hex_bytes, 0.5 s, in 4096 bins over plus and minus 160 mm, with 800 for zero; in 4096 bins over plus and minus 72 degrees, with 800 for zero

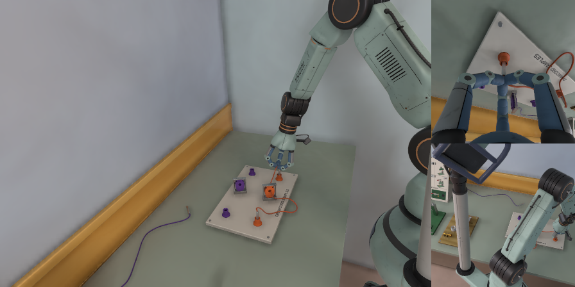R 173 589 874, -23 97 -4, -34 -12 -93, 0, tips 0 -6 133, 7 5 134, -7 2 133. Base. Camera 1460, -5 47 88, 100 10 0

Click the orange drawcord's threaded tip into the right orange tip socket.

81B7EE897800800800F49800800800800800800800800800800800800
